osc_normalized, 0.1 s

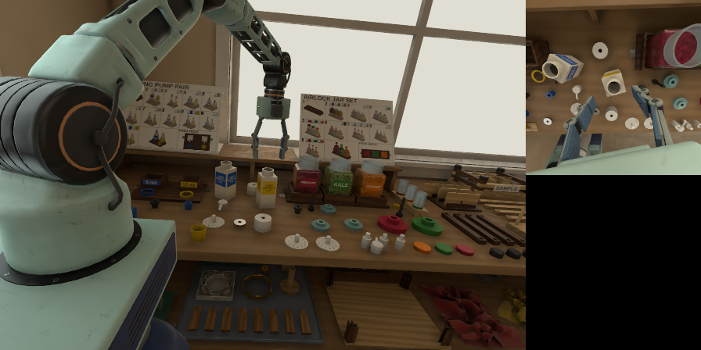R 583 -272 1057, -1 0 -100, 24 -97 0, 80. Base. Camera -255 -218 1289, 94 -4 -35, -2 -100 8

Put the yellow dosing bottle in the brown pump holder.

[0.007, 0.002, -0.025, 0.000, 0.000, 0.000, -0.16, 0.000, 0.000, 0.000]
